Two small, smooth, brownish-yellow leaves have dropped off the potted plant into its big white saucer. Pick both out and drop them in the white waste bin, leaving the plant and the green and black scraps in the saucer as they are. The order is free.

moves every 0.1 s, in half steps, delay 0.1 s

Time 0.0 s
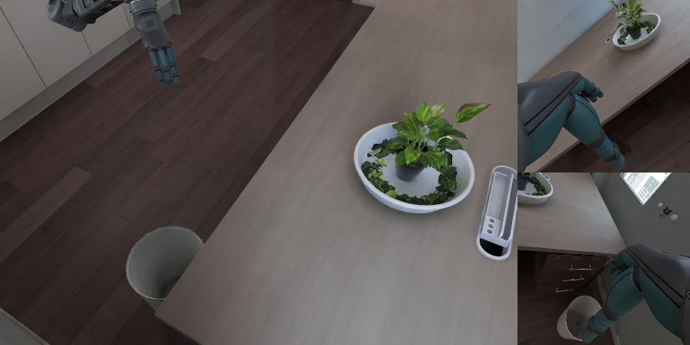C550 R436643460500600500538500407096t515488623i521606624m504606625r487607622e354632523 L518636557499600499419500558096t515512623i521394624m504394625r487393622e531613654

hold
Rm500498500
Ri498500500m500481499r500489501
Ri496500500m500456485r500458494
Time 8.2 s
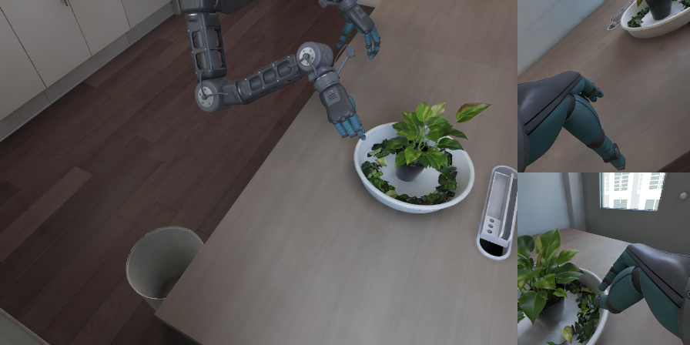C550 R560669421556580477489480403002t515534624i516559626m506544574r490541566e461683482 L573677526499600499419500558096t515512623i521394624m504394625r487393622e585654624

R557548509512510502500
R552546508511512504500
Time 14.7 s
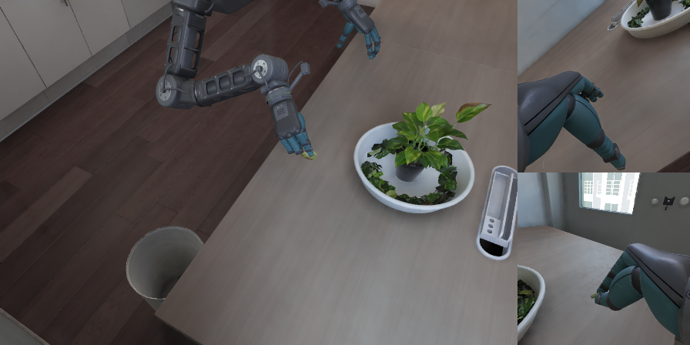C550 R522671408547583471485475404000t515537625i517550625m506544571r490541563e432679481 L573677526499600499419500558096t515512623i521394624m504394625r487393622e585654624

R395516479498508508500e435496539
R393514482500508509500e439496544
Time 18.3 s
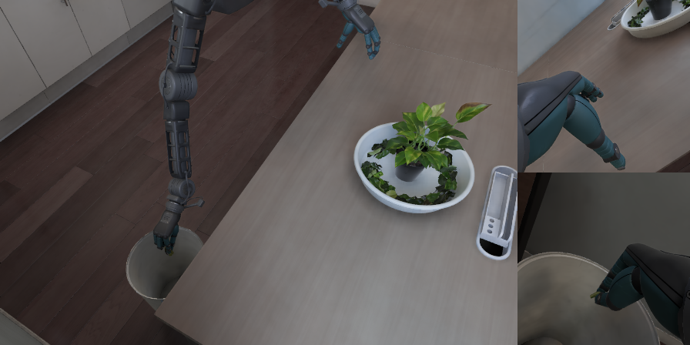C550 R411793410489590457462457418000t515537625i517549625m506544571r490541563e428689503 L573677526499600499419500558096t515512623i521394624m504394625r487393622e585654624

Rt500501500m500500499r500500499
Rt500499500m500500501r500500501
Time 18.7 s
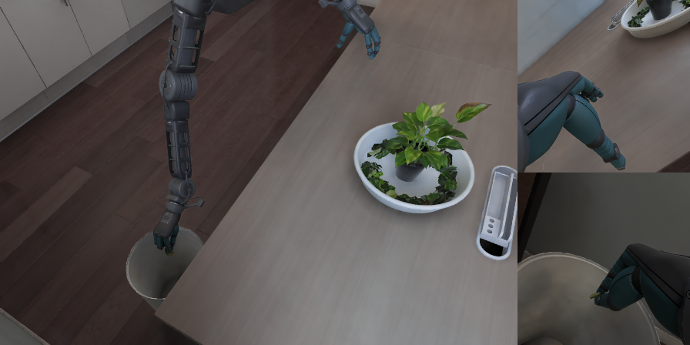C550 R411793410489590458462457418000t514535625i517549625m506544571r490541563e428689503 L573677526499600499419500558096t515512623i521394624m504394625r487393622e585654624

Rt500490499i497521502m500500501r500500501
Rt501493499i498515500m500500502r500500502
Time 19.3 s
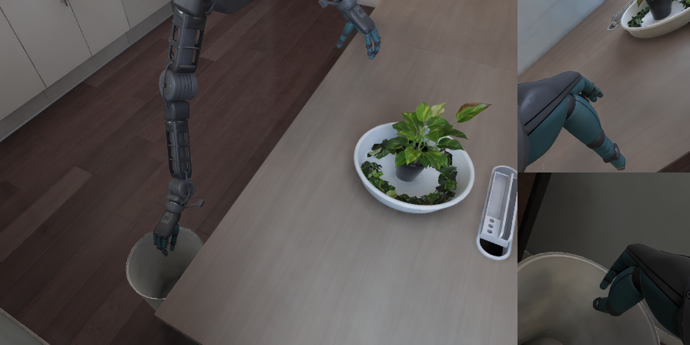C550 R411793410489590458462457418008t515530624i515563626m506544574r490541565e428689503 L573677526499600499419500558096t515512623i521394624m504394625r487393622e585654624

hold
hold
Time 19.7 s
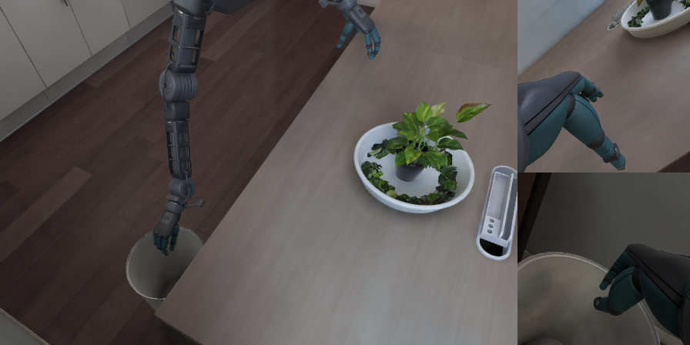C550 R412793410489590458462457418007t515531624i515562626m506544574r490541566e428689503 L573677526499600499419500558096t515512623i521394624m504394625r487393622e585654624

R524442497497492496500t500503500i500498500m500499500r500499500
R530430496497492496500i500497499m500500499r500500499
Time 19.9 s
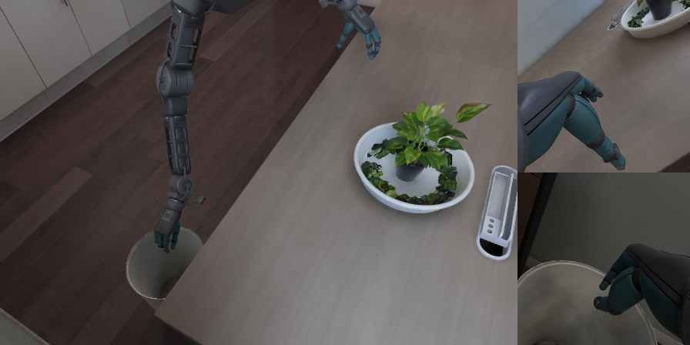C550 R414788410492590457463457418005t515533624i516560625m506544574r490541566e424689509 L573677526499600499419500558096t515512623i521394624m504394625r487393622e585654624

R539416492497492494500t500501500m500500498r500500498
R543408492497490494500i500498500m500500501r501500500
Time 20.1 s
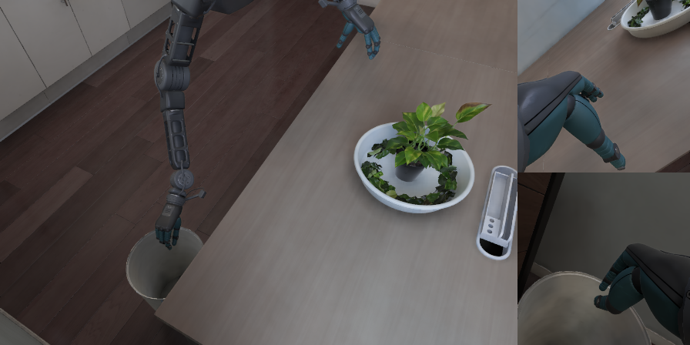C550 R418780409494590456465457417002t515534624i516559625m506544573r490540565e420689517 L573677526499600499419500558096t515512623i521394624m504394625r487393622e585654624

R544404490497488494500t500501500i500499500m500500499r500500499e449476534
R544404490495488493500i500501500m500500501r500500501e438466516
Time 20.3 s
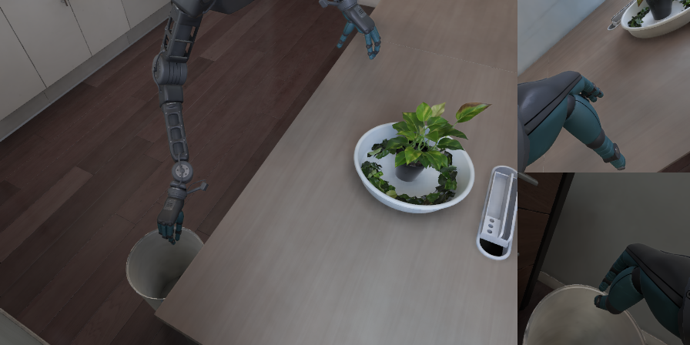C550 R423770408498589455466457416002t515534624i516558625m506543573r490540565e417688523 L573677526499600499419500558096t515512623i521394624m504394625r487393622e585654624

R544402490495488493500t500502500i500499500m500500499r500500499e442462507
R548402492497488494500t500500501i500502501m500500501r500500502e446462502
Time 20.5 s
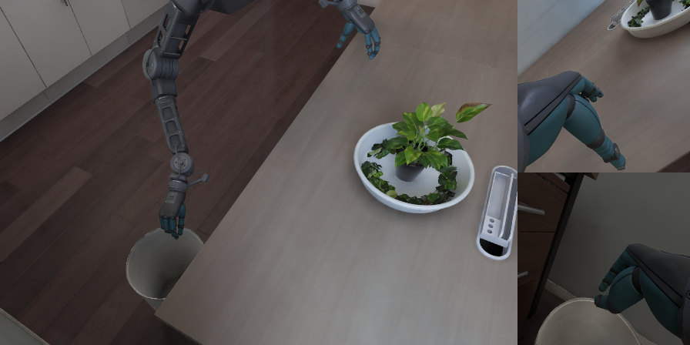C550 R427759407503588453469456416001t515535624i516558625m506544573r490540565e411684525 L573677526499600499419500558096t515512623i521394624m504394625r487393622e585654624

R550404493497488494500m500500501e448462494
R549406495497488494500t500499500e451460489
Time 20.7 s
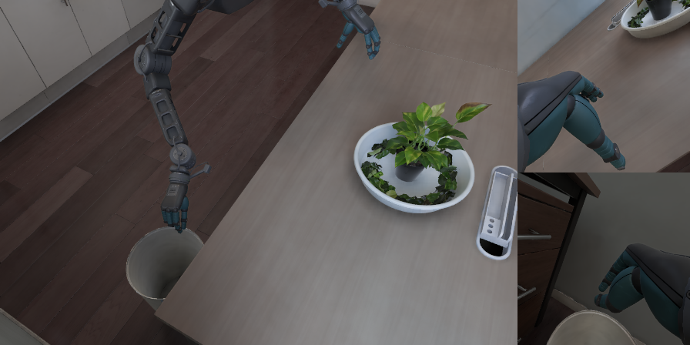C550 R433748406507588452472456415001t515535624i516559625m506544573r490540565e405680525 L573677526499600499419500558096t515512623i521394624m504394625r487393622e585654624

R545404493498488492500e456458485
R546404491498488492500e461458480
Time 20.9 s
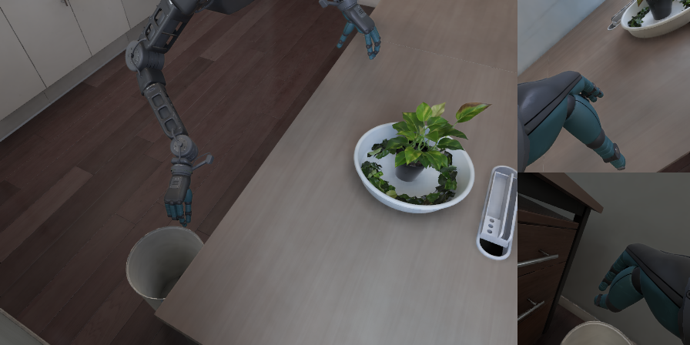C550 R438738405511587452474456414002t515535625i516559626m506544574r490540566e399676524 L573677526499600499419500558096t515512623i521394624m504394625r487393622e585654624

R546404491495488493500e465458476
R548404492495488493500e469460474
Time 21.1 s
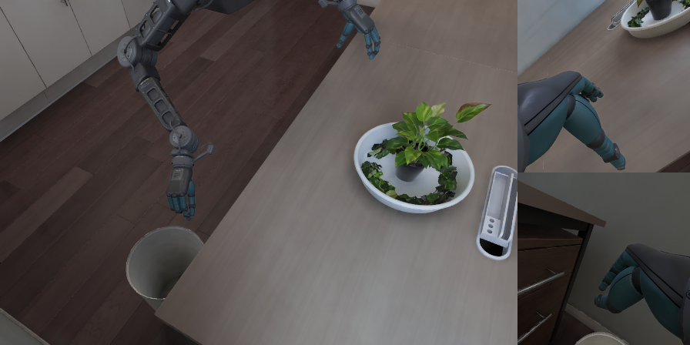C550 R443728404515586451477455414002t515535624i516559626m506544574r490540566e395671522 L573677526499600499419500558096t515512623i521394624m504394625r487393622e585654624

R548406492497490494500e473462471
R550406493497490494500
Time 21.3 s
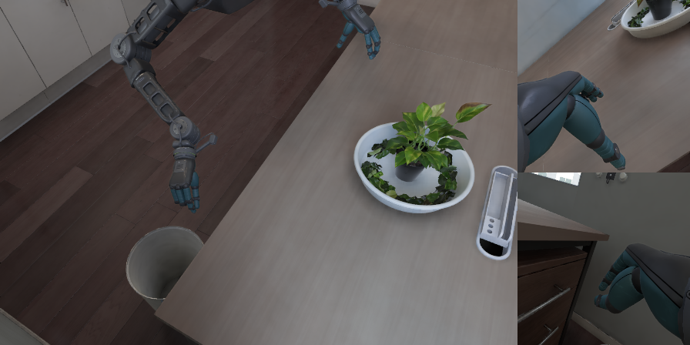C550 R448717403520585450479454414002t515534624i516559626m506544574r490540566e391667520 L573677526499600499419500558096t515512623i521394624m504394625r487393622e585654624

R552408492497488494500e488480475
R557410493497488494500e502498480
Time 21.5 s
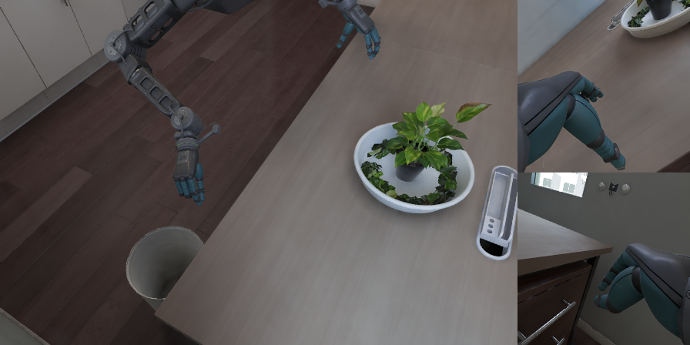C550 R454707402523584450481454413002t515534624i516559626m506544574r490540566e389663516 L573677526499600499419500558096t515512623i521394624m504394625r487393622e585654624

R561412493496488491500
R564416492496488491500
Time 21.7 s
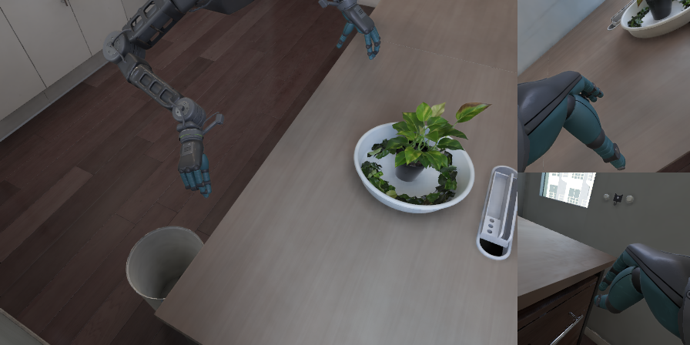C550 R460697401528582450484453413002t515534624i516559626m506544574r490540566e389662514 L573677526499600499419500558096t515512623i521394624m504394625r487393622e585654624

R567422491497488494500
R574426491497488494500e510486441
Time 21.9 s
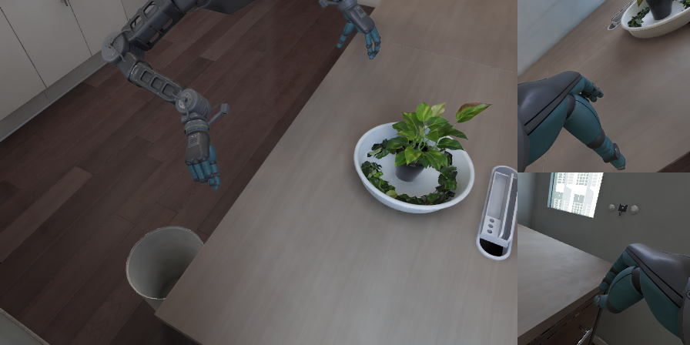C550 R467688400532581451486452413002t515534624i516559626m506544574r490540566e389661510 L573677526499600499419500558096t515512623i521394624m504394625r487393622e585654624

R583434491495488493500e519490437
R589444492496488491500e527496435
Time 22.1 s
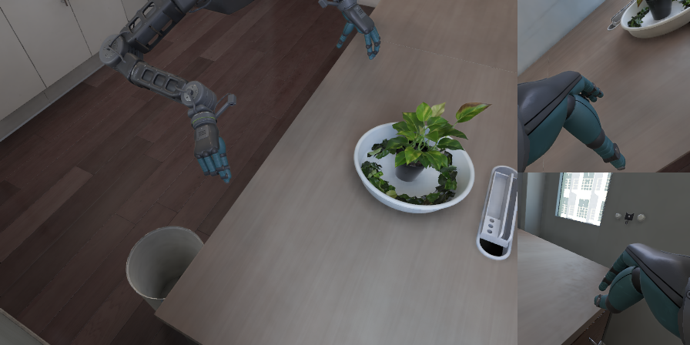C550 R476680399537579451489451413002t515534624i516559626m506544574r490540566e390660504 L573677526499600499419500558096t515512623i521394624m504394625r487393622e585654624

R595456493498488492500e537500433
R600468493497488494500e545502431
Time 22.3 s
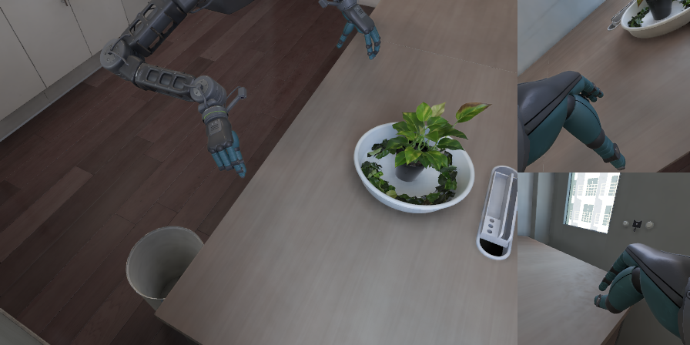C550 R486675398541577452491451414002t515534624i516559626m506544574r490540566e393659497 L573677526499600499419500558096t515512623i521394624m504394625r487393622e585654624

R602474493495490493500e549500431
R603478495497490494500e552496431
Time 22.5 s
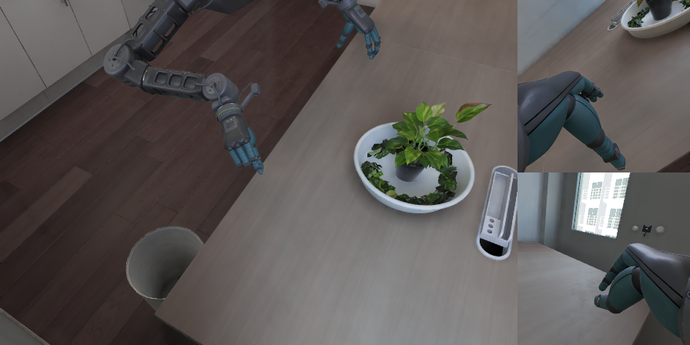C550 R497671397545576452494449414002t515534624i516559626m506544574r490540566e397659489 L573677526499600499419500558096t515512623i521394624m504394625r487393622e585654624

R603480495497488494500e556492432
R603482495497488494500e560490437
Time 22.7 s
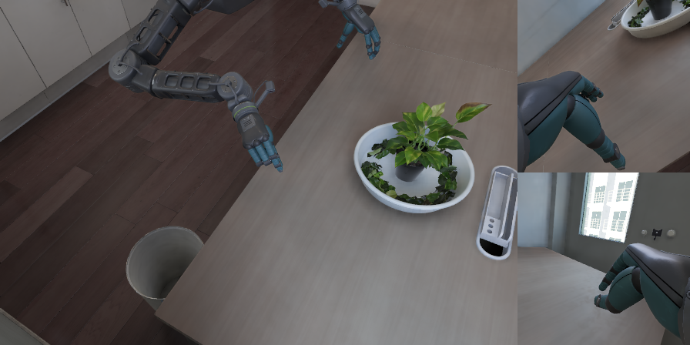C550 R509669396549574453496449414002t515534624i516559626m506544574r490540566e403659481 L573677526499600499419500558096t515512623i521394624m504394625r487393622e585654624

R604484498498490492500e564490442
R604488498498490492500e568492448
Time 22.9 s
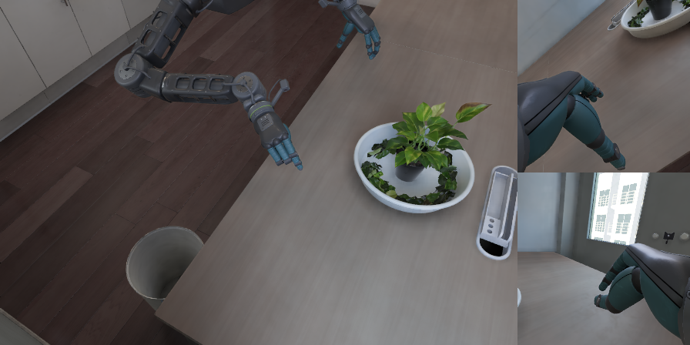C550 R520667396552572454498447415002t515534624i516559626m506544574r490540566e409658474 L573677526499600499419500558096t515512623i521394624m504394625r487393622e585654624

R604490498497488494500
R605490501497488494500
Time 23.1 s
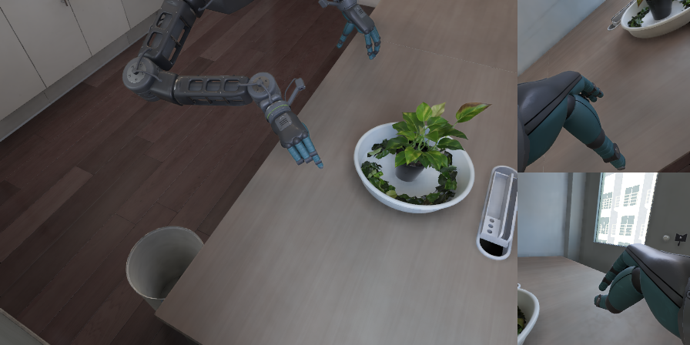C550 R532666395556570456500447415002t515534624i516559626m506544574r490540566e417657468 L573677526499600499419500558096t515512623i521394624m504394625r487393622e585654624

R605494501498490492500
R604500503498490492500
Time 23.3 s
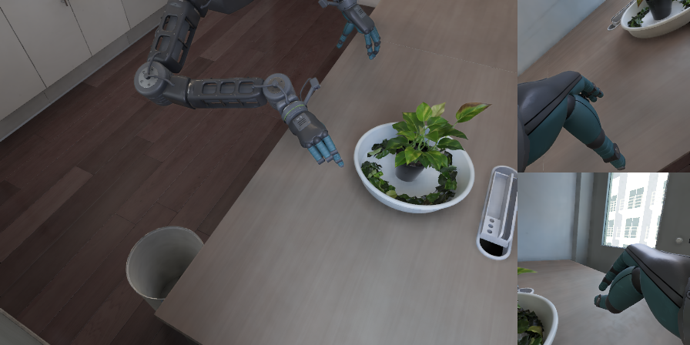C550 R543665395559568457502445416002t515534624i516559626m506544574r490540566e425658464 L573677526499600499419500558096t515512623i521394624m504394625r487393622e585654624

R598516509497490494500
R589534513498492495500e577538513
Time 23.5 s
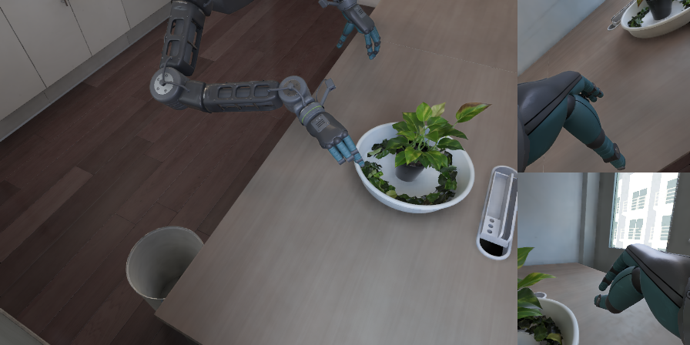C550 R555665395563566459504445417002t515534624i516560626m506544574r490540566e435662463 L573677526499600499419500558096t515512623i521394624m504394625r487393622e585654624

R574548516499494497500e565532515
R558550511497496501500
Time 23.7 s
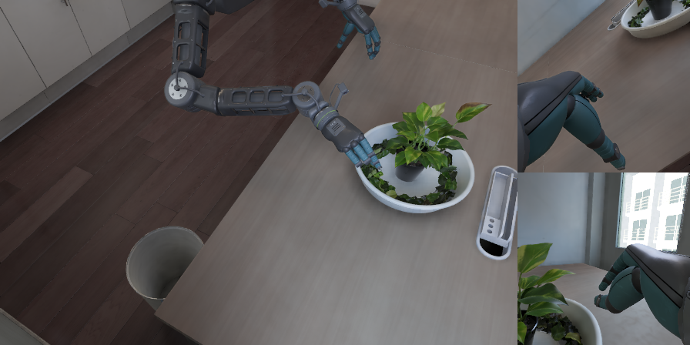C550 R564670397565565460505444417002t515534624i516560626m506544574r490540566e444666464 L573677526499600499419500558096t515512623i521394624m504394625r487393622e585654624

R543548505497496505500
R533542502498496508500
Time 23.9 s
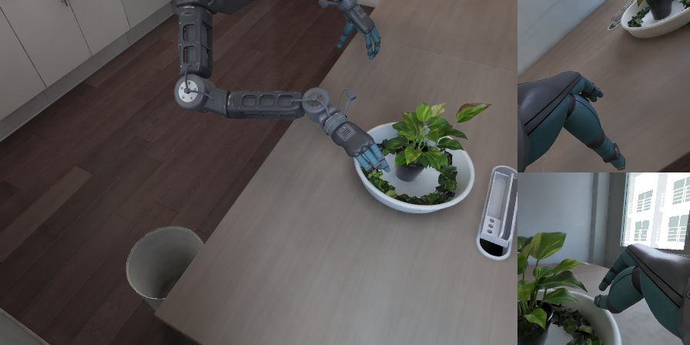C550 R570675398565565460507443418002t515534624i516560626m506544574r490540566e450669466 L573677526499600499419500558096t515512623i521394624m504394625r487393622e585654624

R523532499498498508500
R515524497497498505500
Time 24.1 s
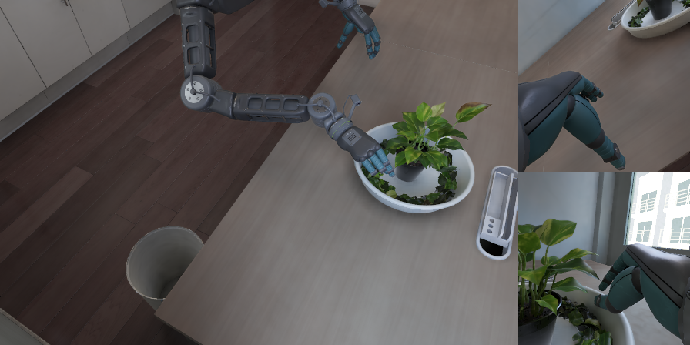C550 R573680398563567461510443419002t515534624i516560626m506544574r490540566e454671467 L573677526499600499419500558096t515512623i521394624m504394625r487393622e585654624

R507512499
R502504501499500502500
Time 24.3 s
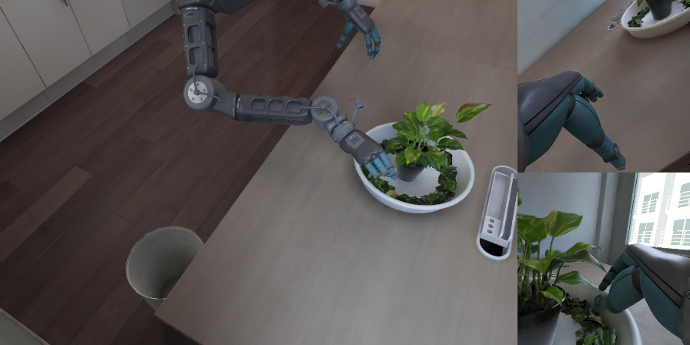C550 R575682398562568461512442419002t515534624i516560626m506544574r490540566e456671467 L573677526499600499419500558096t515512623i521394624m504394625r487393622e585654624

R500500500
hold
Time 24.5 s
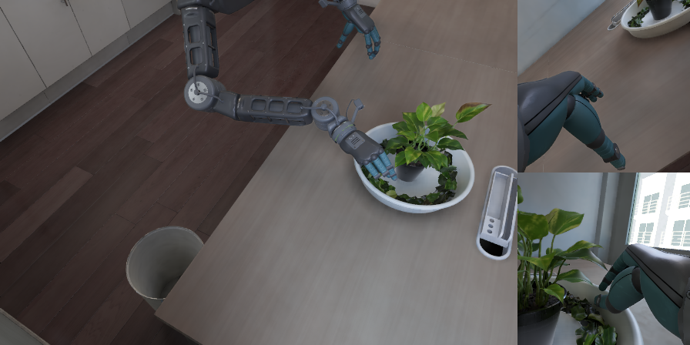C550 R575682398562568460512442419002t515534624i516560626m506544574r490540566e456671468 L573677526499600499419500558096t515512623i521394624m504394625r487393622e585654624

R500502500
R503512499496500503500
R508526498493500505500
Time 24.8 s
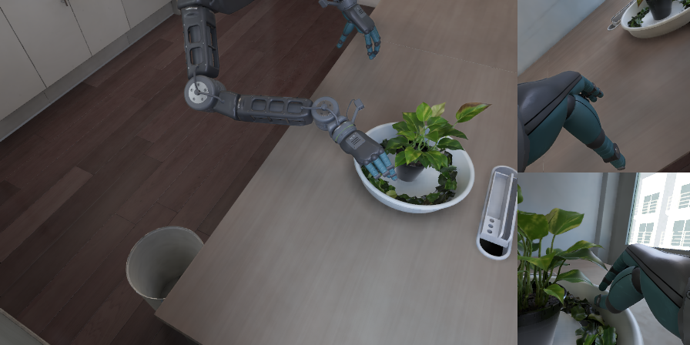C550 R575682398562568460512442419002t515534624i516560626m506544574r490540566e456671468 L573677526499600499419500558096t515512623i521394624m504394625r487393622e585654624

R511532497491498509500
R514530496491498513500
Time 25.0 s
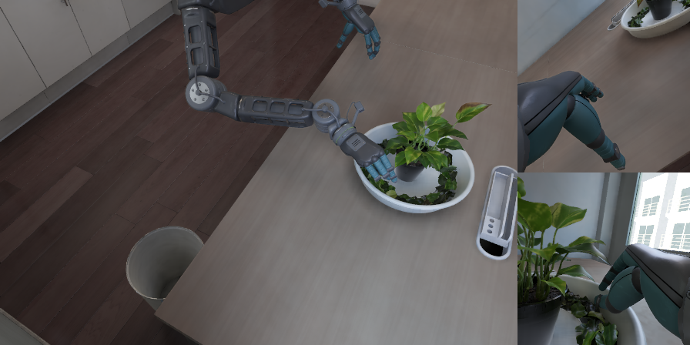C550 R575685397560568459513440421002t515534624i516560626m506544574r490540566e458672469 L573677526499600499419500558096t515512623i521394624m504394625r487393622e585654624

R510524494493500517500
R509518496497502519500
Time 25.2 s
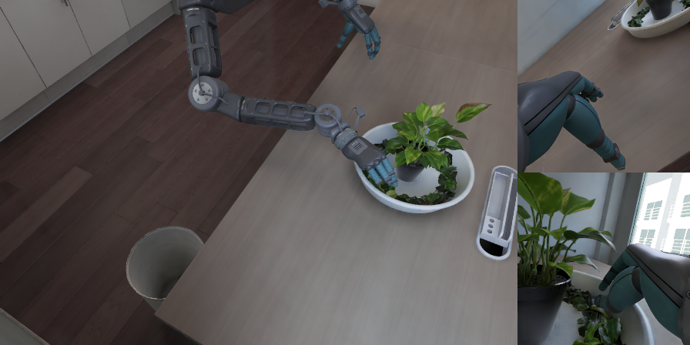C550 R577688397558569457517438423002t515534624i516560626m506544574r490540566e459672469 L573677527499600499419500558096t515512623i521394624m504394625r487393622e585654624

R508514498503502520500
R506512497508502518500
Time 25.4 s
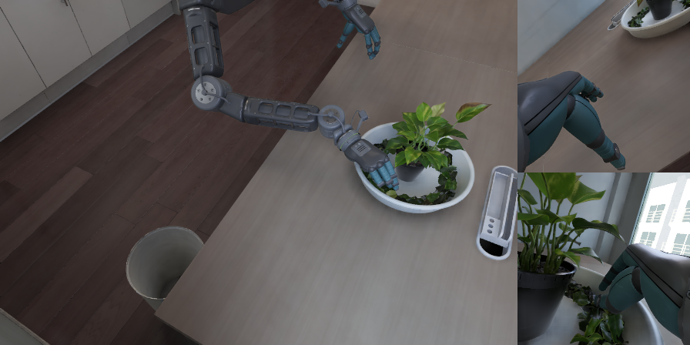C550 R577690396552573455520438424002t515534624i516560626m506544574r490540566e461672468 L573677526499600499419500558096t515512623i521394624m504394625r487393622e585654624

R505508496512502516500e512478482
R503506495513500514500e511478483
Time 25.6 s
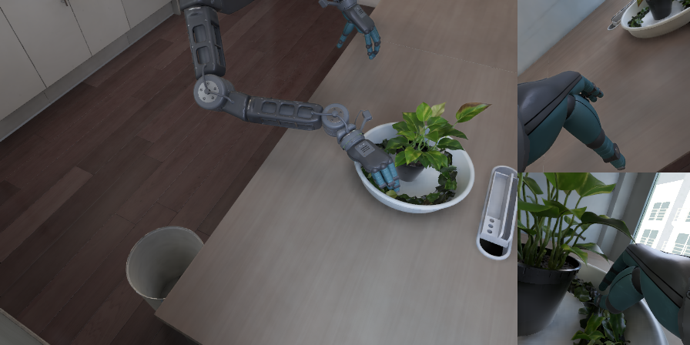C550 R578692396547577457524442422002t515534624i516560626m506544574r490540566e463670467 L573677526499600499419500558096t515512623i521394624m504394625r487393622e585654624

R501504494512500511500
R501504498511502509500
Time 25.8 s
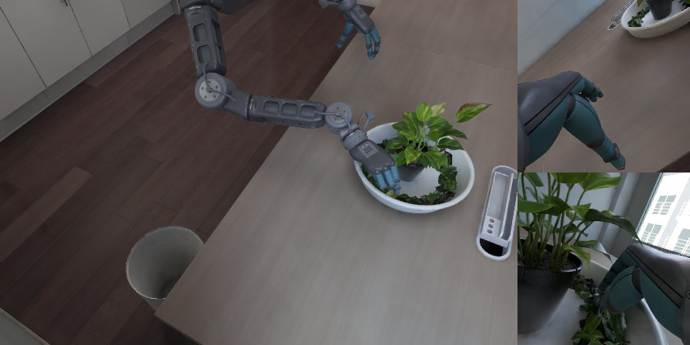C550 R578693396543582461527447419002t515534624i516560626m506544574r490540566e465668465 L573677526499600499419500558096t515512623i521394624m504394625r487393622e585654624

R502504501508502507500
R503502499506500506500
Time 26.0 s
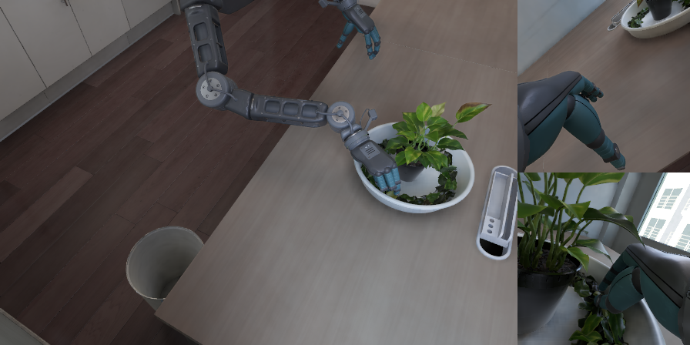C550 R578693395540584464528452417002t515534624i516560626m506544574r490540566e466667465 L573677526499600499419500558096t515512623i521394624m504394625r487393622e585654624

R501502498506500506500
hold
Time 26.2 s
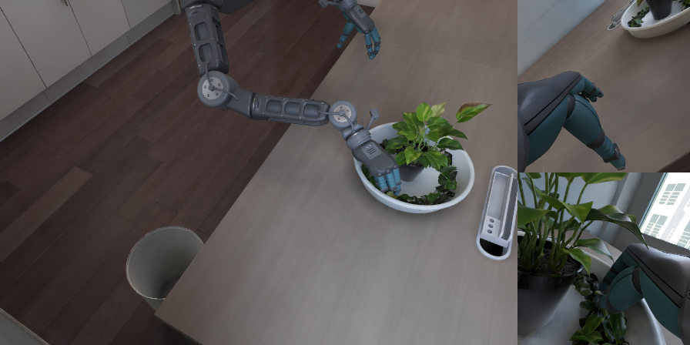C550 R578694395538586466528454416002t515534624i516560626m506544574r490540566e467666464 L573677526499600499419500558096t515512623i521394624m504394625r487393622e585654624

hold
hold
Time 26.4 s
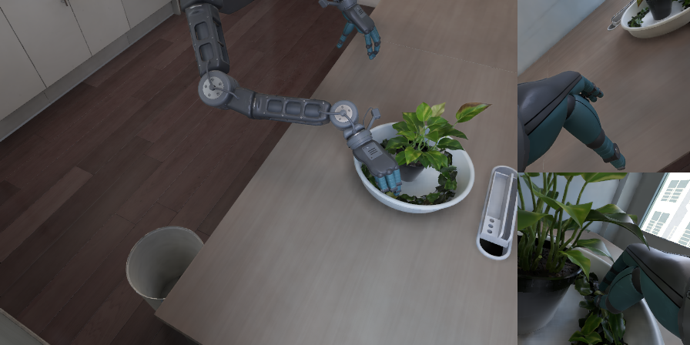C550 R578694395537587467529456415002t515534624i516560626m506544574r490540566e467666464 L573677526499600499419500558096t515512623i521394624m504394625r487393622e585654624

hold
R501502498
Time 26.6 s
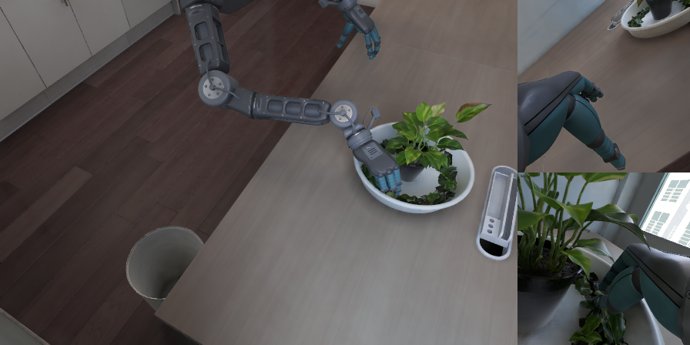C550 R578694395537587467529456415002t515534624i516560626m506544574r490540566e467666464 L573677526499600499419500558096t515512623i521394624m504394625r487393622e585654624

hold
R501502498
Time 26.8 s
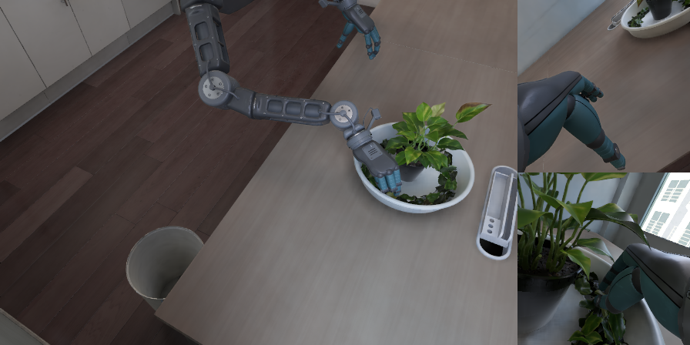C550 R578694395537587467529456415002t515534624i516560626m506544574r490540566e468666464 L573677526499600499419500558096t515512623i521394624m504394625r487393622e585654624

hold
hold
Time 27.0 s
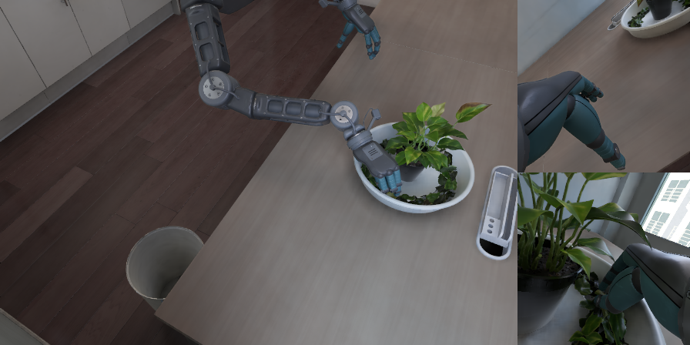C550 R578694395537587467529456415002t515535624i516560626m506544574r490540566e468666464 L573677526499600499419500558096t515512623i521394624m504394625r487393622e585654624

hold
hold
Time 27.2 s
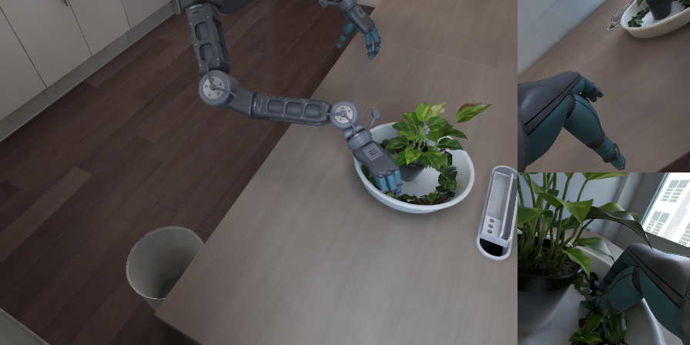C550 R578694395537587467529456415002t515535624i516560626m506544574r490540566e468666464 L573677526499600499419500558096t515512623i521394624m504394625r487393622e585654624

hold
Rt500504500i500494500
